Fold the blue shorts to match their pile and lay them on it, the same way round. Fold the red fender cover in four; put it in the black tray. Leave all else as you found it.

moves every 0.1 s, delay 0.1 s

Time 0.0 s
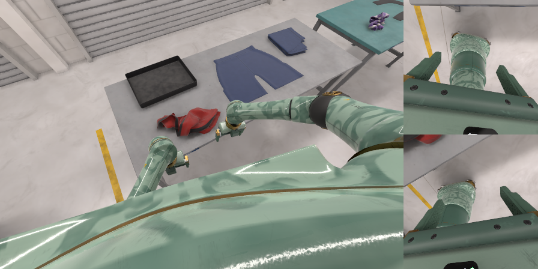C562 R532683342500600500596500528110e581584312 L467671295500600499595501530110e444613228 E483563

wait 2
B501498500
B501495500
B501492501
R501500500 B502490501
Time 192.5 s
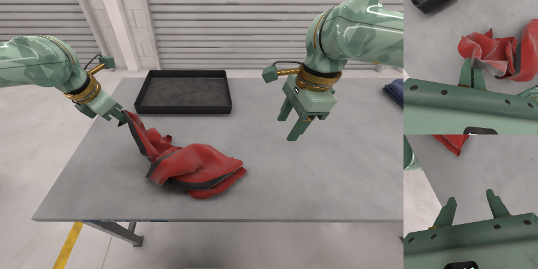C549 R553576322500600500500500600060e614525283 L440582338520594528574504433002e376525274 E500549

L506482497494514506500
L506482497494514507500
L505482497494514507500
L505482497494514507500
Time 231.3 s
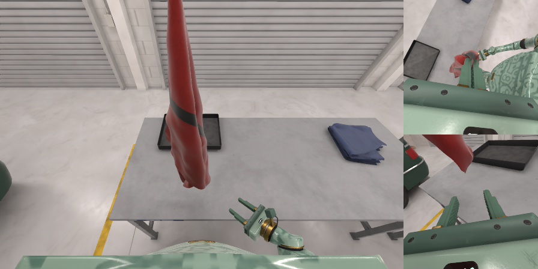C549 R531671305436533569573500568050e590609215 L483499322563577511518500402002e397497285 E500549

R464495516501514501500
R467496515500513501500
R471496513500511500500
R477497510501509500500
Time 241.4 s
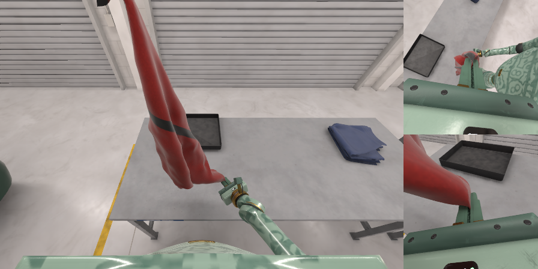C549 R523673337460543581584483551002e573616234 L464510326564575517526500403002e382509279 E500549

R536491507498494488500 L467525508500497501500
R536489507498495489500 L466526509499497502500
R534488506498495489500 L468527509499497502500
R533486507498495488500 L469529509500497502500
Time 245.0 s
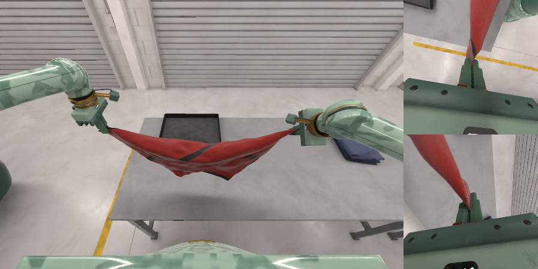C549 R582609350499582558499442582002e628563263 L409609349500600500501500400002e379543285 E500549

hold
hold
hold
hold
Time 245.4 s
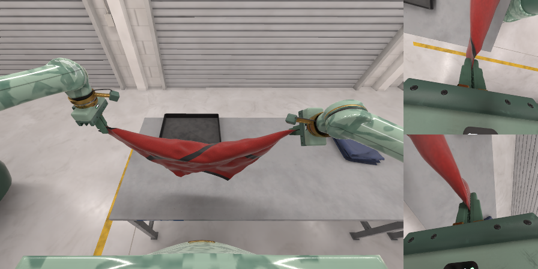C549 R582609350499582558499442582002e628563263 L409609349500600500501500400002e379543285 E500549

hold
R500502506 L500502505502500500500
R500505515 L500505512503500500500
R501508523 L500509518504500500500
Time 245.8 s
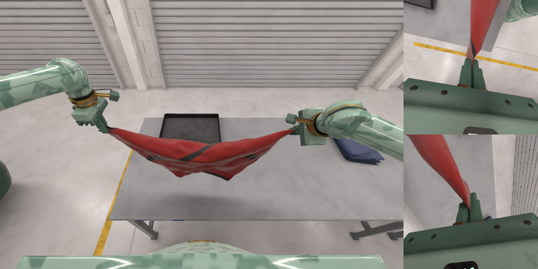C549 R582609351499582557499443582002e628563264 L409609350500600501501501400002e379543285 E500549

R501510527 L499511522505500500500
R501512528 L500512523506500499500
R501513527 L500513522506500499500
R500513526501501500500 L500514520507500500500
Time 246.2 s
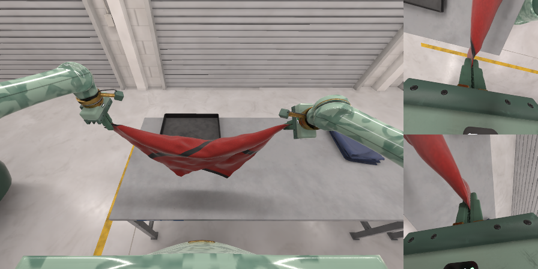C549 R582614362499582557499443582002e622568270 L409614359500600507501507400002e383546288 E500549

R500514526 L500515520507500500500
R500515525 L500516519506500500500
R501516525 L500517519506500500500
R501518526 L500518519506500500500
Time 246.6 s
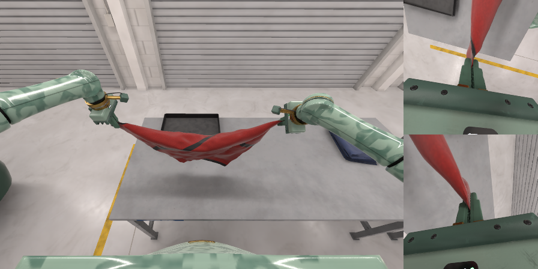C549 R582621374499582557500443582002e615573278 L409621368500599516501516401002e387551292 E500549

R500520527 L500519519506500500500
R499521526 L500521518506500500500
R500521524500500499500 L500522516505500500500
R500522517 L500522512505500500500
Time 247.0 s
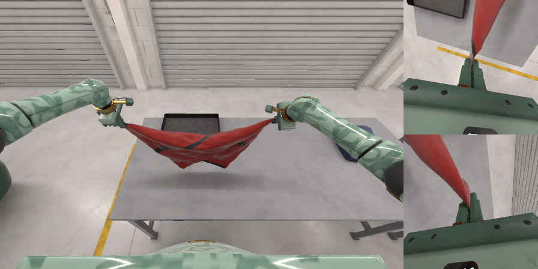C549 R582630386499582557500443582002e605576286 L409630376500597523501523403002e393557295 E500549

R500523509 L500523506505500500500e508510503
R500525496499500500500 L500525497
R501525485497500500500 L500525488500500500500
R501522479496500500500 L500522482498500500500
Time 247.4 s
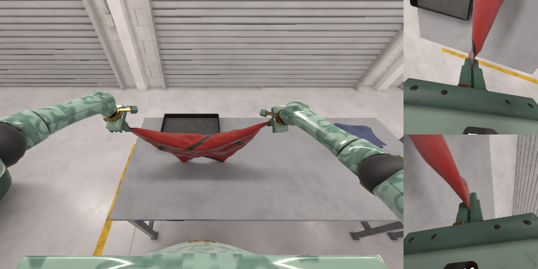C549 R582641390500583556500444583002e597579289 L409641379500596529501529404002e397562296 E500549

R500518475496500500500 L500517479497500500500
R500513472496500500500 L500513475497500500500
R500510469497500500500 L500511472496500500500
R501509467497500500500 L499509471496500500500
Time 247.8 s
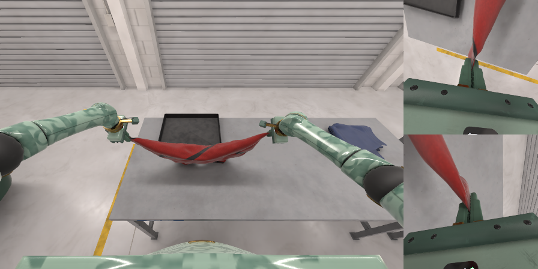C549 R582649380500586552500448586002e601583284 L409649370500597525501525403002e394565292 E500549

R501509467497500501500 L499508471496500500500
R500510469496500501500 L500510472495500500500
R500512470496499500500 L500512474495500500500
R500515472496499500500 L500515476496500500500
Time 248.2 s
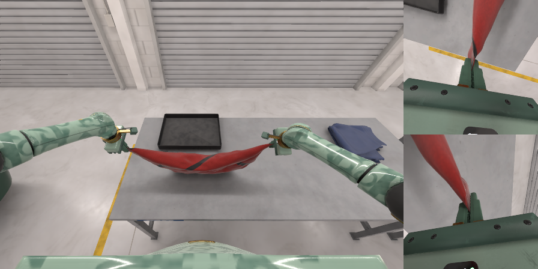C549 R582653366500588548500452588002e608584276 L409653358500598519501519402002e388566288 E500549

R500517474496500500500 L500516478497500500500
R501519475496500500500 L500519478497500500500
R500520475495500500500 L500520479497500500500e499505496
R500522475495500500500 L500522479497500500500
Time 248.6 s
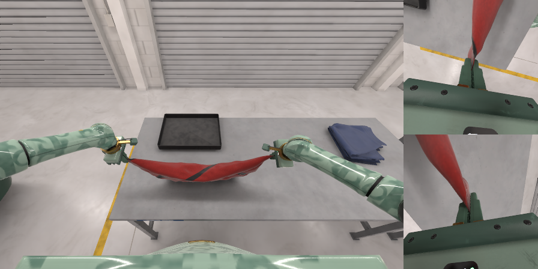C549 R583661354500590543499457590002e612585270 L409661348500599514501514401002e386568284 E500549

R500522476496500500500 L500522480497500500500
R500522476496500500500 L501522480497500500500
R500521475495500500500 L500521480497500500500
R500521476495500501500 L500521480497500499500
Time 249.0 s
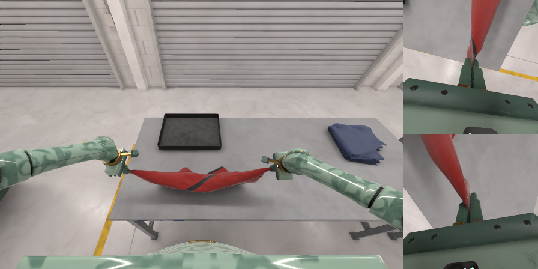C549 R583671344500593537499463593002e612588266 L409671339500600509501509400002e386572282 E500549

R500522475495500500500 L500521480497500499500
R500521476496500500500 L500521480497500500500
R500521476496500500500 L500521480
R500521476495500500500 L501521481498500500500
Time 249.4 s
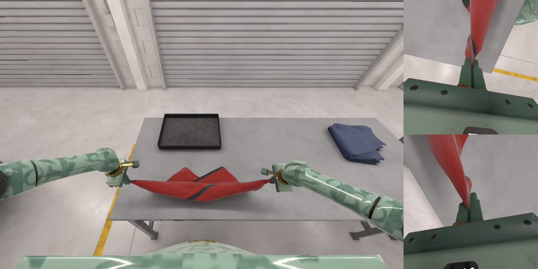C549 R583680333500595530500470595002e612590262 L409680331501600505501505400002e387576280 E500549

R500521477495500500500 L500521481498500500500
R500520479496500500500 L500519482498500500500
R500517481496500500500 L500517484498501500500
R500513485497500500500 L500513488
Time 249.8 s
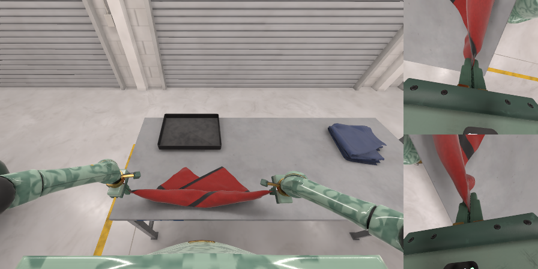C549 R583690323500597524500476597002e610593260 L410690322500600502501502400002e389581278 E500549

R500510489498500500500 L500510491499500500500
R500504494
R500501498
hold
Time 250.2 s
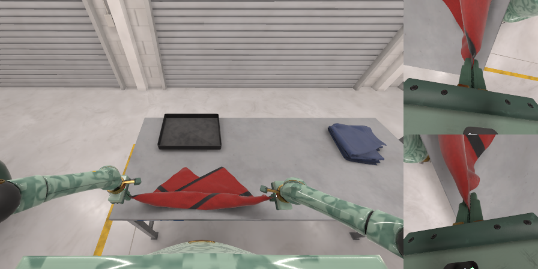C549 R583694319500598521500479598002e609594259 L410694319500600500501500400002e390584277 E500549

hold
R500499500 L500500499
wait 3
L500499500
R500499500
hold
Re505500502 Le497499502
Re507502502 Le495500502
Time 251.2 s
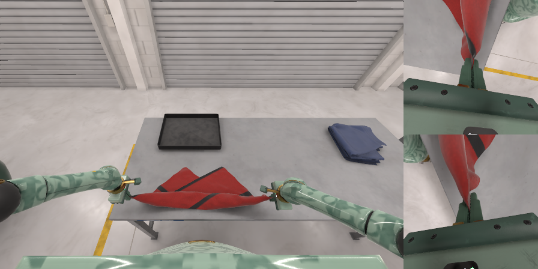C549 R583694319500598521500479598002e609594259 L410694319500600500501500400002e390583277 E500549

Re506504500 Le494502500
Re506504499 Le493503499
R500499499e507505498 Le493503499
Re508506498 Le492504499
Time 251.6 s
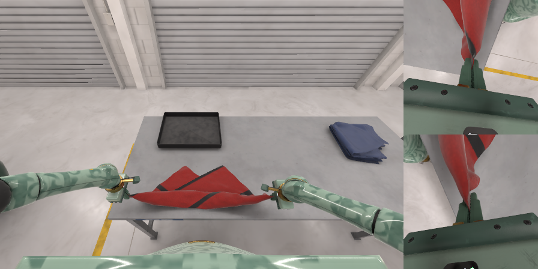C549 R583690319500598521500479598002e612591259 L410690319500600500501500400002e387580277 E500549

Re508507498 Le491505499
Re508508499 L500499500e491505498
Re509508499 Le490506498
Re509508499 Le490507498
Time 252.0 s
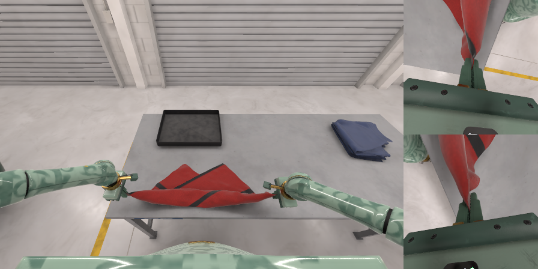C549 R583683318500598521500479598002e615588258 L410683318500600500501500400002e383575276 E500549

Re509509499 Le490507497
Re509509499 L500499499e490508497
R500499500e509510499 Le491509497
Re509510499 Le491509497
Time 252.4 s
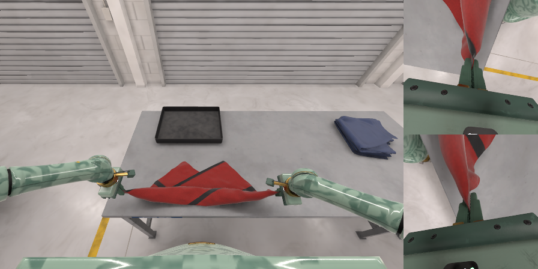C549 R583674318500598521500479598002e619583257 L410674318500600500501500400002e379570274 E500549

Re508510499 Le492509497
Re508509500 Le492509497
Re508509500 Le492509497
Re507510500 Le493510497
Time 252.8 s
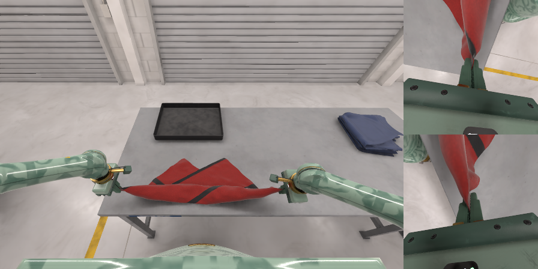C549 R583665317500598521500479598002e623578255 L410665317501600501501501400002e375565272 E500549

Re507509500 Le493510497
R500500500e507509500 Le493510497
Re507510500 Le494511497
Re506510500 Le494512497
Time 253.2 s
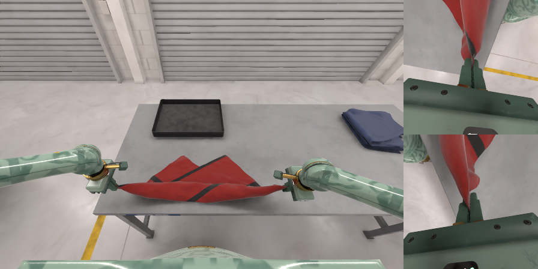C549 R583656316500598521500479598002e626573254 L410656316501600501501501400002e372560269 E500549

Re506509500 Le494511497
Re506509501 L499500500e495511497
R500500500e506509501 Le495512497
Re506509500 Le495512497
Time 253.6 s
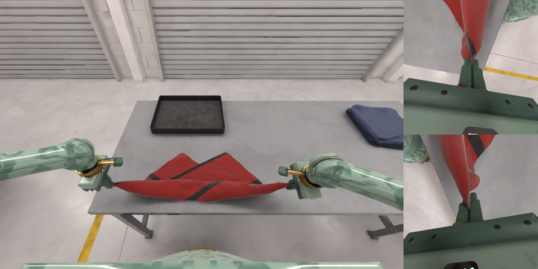C549 R583647314500598521500479598002e629568253 L410647314501600500501500400002e369556266 E500549

Re505509501 Le495512497
Re505509501 Le495513497
Re504508501 Le496511498
R500500500e503507500 Le497509499
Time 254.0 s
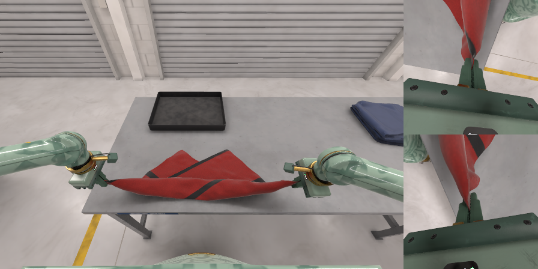C549 R583638312500598521500479598002e631563251 L410638312501600500501500400002e367552262 E500549

Re502505500 Le498507499
Re502504500 L500501499e498507499
R500501500e502504500 L500501499e499506500
Re501504500 Le499505500
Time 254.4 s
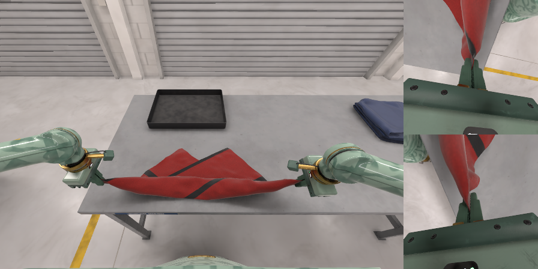C549 R583633311500598521500479598002e632561250 L410633311501600500501500400002e366550260 E500549

hold
L500501500
Re501501500 Le500502501
hold
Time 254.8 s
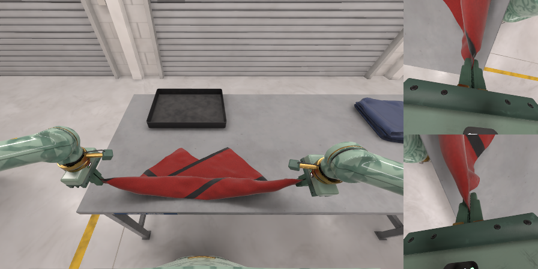C549 R583632310500598521500479598002e632561250 L410632310501600500501500400002e366550259 E500549

hold
hold
hold
L500500499
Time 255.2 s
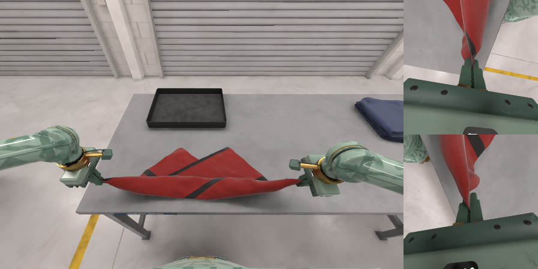C549 R583631310500598521500479598002e633560250 L410631310501600500501500400002e365550259 E500549

R500501499
R500506499e500505500 L500506500e500510499
R500513500e500514501 L500514500499500500500e500522498
R500521500499500500500e500520501 L500521499e499528499
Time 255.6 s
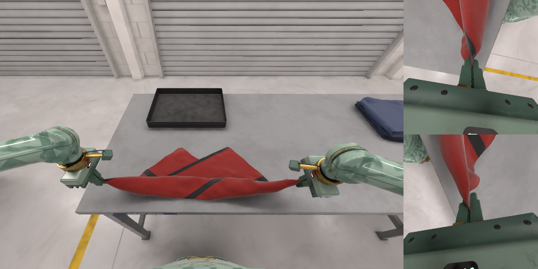C549 R583632310500598521500479598002e633560249 L410632310501600500501500400002e365550259 E500549

R500526500e500522502 L500526500e499529499
R500524500e501521501 L500524500e499527499
R500520499e501519501 L500520499e499525499
R500518499e502517501 L500518499e499523499
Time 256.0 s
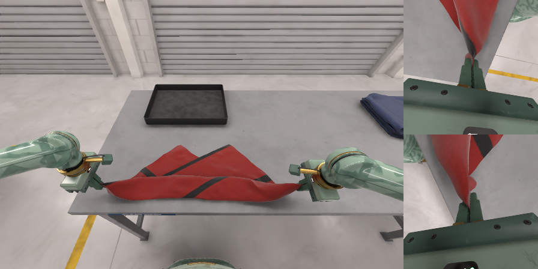C549 R583634307500598520500480598002e633560247 L410634307500600499501499400002e365554255 E500549

R500517500e502516501 L500517500e499522500
R500516500e502515501 L500516500e498521499
R500510500e503512501 L501511500e498519498
Re502506500 L500503500e498511498
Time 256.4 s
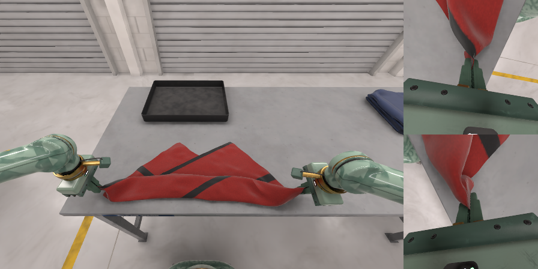C549 R583633304500598520500480598002e633559245 L410633304501600500501500400002e365555252 E500549

hold
hold
R500501499500500500500 L501501499500500500500
hold
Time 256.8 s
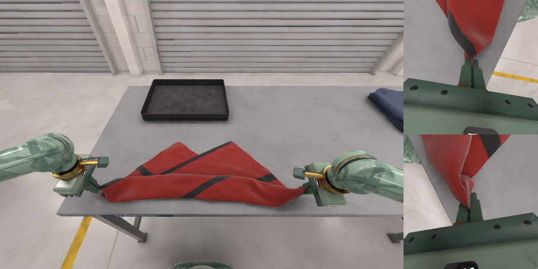C549 R583631303500598521500479598002e634559245 L410631303500600500501500400002e364556251 E500549

R500500500500500500540
hold
hold
hold
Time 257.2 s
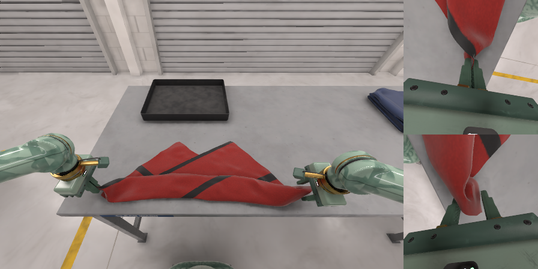C549 R583631303500598521500479598042e634559244 L410631303500600500501500400002e364556251 E500549

hold
hold
hold
hold
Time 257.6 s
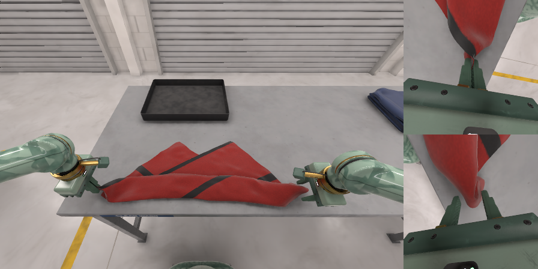C549 R583631303500598521500479598042e634559244 L410631303501600500501500400002e364556251 E500549

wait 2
R500498499
R502489500500499500500
R503478501499498500500
R503472502498497500500
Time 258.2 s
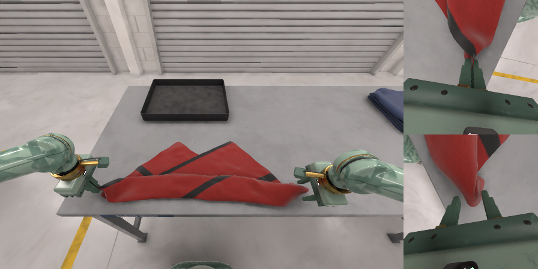C549 R583629303500598521499479598042e634558244 L410631303501600500501500400002e364556251 E500549

R502470506497497500500
R496474511497495499500
R490481516497494499500
R483486522497494499500
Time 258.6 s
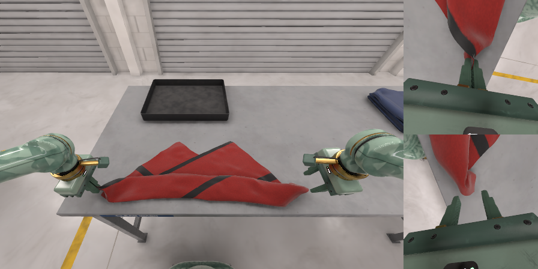C549 R583617306500599517494483598042e634555246 L410631303500600500501500400002e364556251 E500549

R476488528497494499500
R470489532497494499500
R467490534497494499500
R465492534498494499500
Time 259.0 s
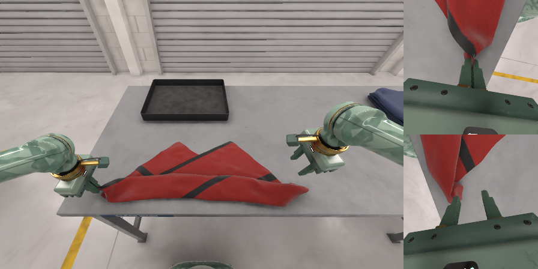C549 R573612318499599512484488598042e626565262 L410631303500600500501500400002e364556251 E500549

R465494533498494499500
R467496530498494499500
R469498527498494499500
R471503525499494500500
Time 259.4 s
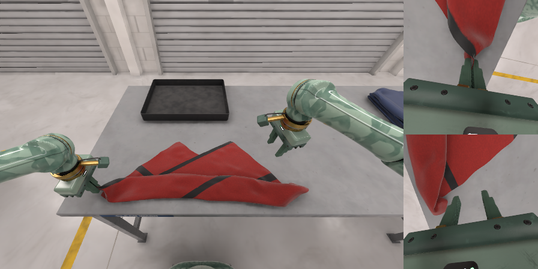C549 R558609332500600507475493597042e611569281 L410631303500600500501500400002e365556251 E500549

R472507524499495500500
R472511523499495500500
R472514522499494500500
R472518521499494500500e463514513
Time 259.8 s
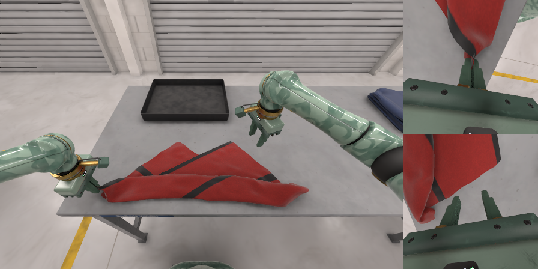C549 R545612343500600504467496594042e597571292 L410631303500600500501500400002e365556251 E500549

R472521521499495500500
R474523519499496500500
R477522516499496500500
R483518512500497501500
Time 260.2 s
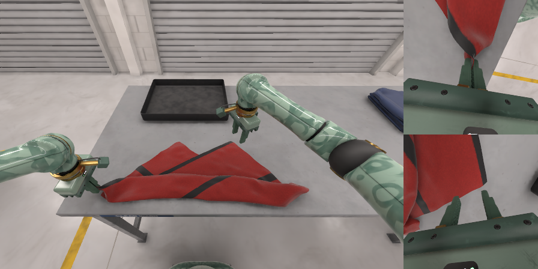C549 R533620352500600501459499591042e580575297 L410631303500600500501500400002e365556251 E500549

R488514508500498501500
R494508504
R499503501501499500500
hold
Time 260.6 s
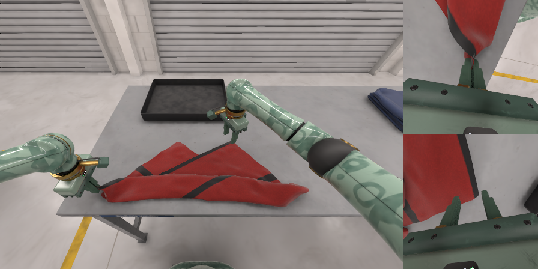C549 R527626356500600499456500590042e571576299 L410631303501600500501500400002e365556251 E500549

R501500499
R500501499
R501506498
R503512497
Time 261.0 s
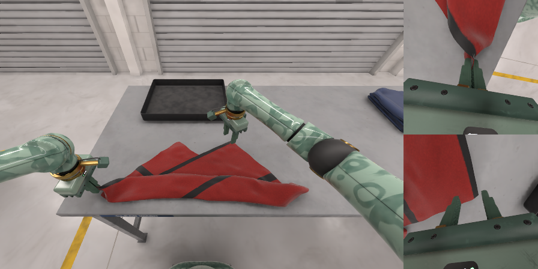C549 R527626356500600500455500589042e571576299 L410631303501600500501500400002e364556251 E500549

R503514496
R503514496
R503514496500499500500
R503513497
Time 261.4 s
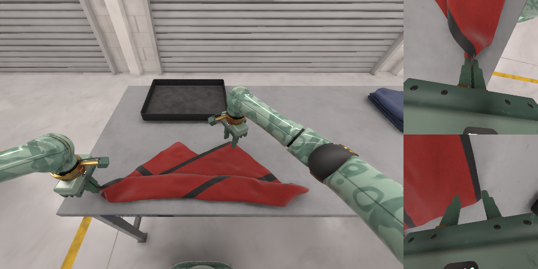C549 R528632355500600500455500589042e572579297 L410631303501600500501500400002e364556251 E500549

R502508498
hold
hold
hold
R500501499
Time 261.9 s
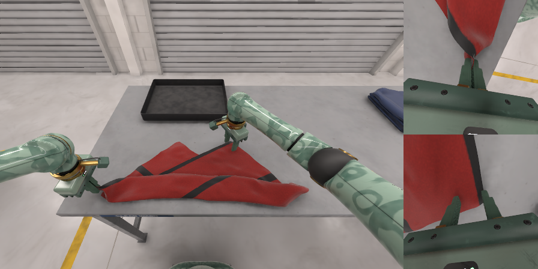C549 R529636354500600500455500589042e572581296 L410631303501600500501500400002e365556251 E500549

R500503499
R500505500
R499505500
R499504499
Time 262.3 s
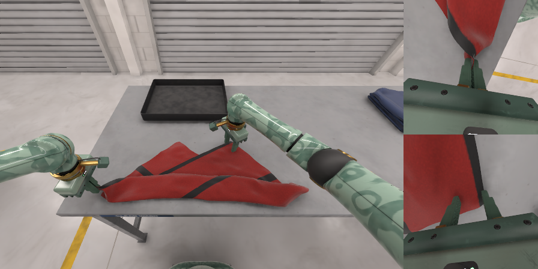C549 R529637354500600500455500589042e572581296 L410631303501600500501500400002e364556251 E500549

R500504499500499500500
R500504500
R500499499500500500500 L500499500
hold
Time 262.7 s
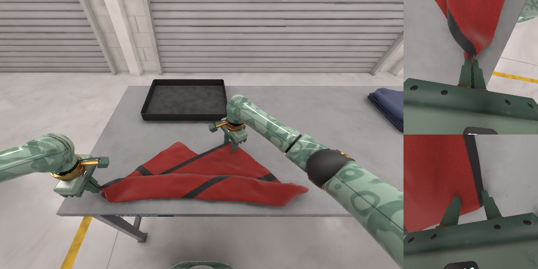C549 R529638354500600501454499589042e572582296 L410631303501600500501500400002e364556251 E500549

hold
R500500500
hold
hold
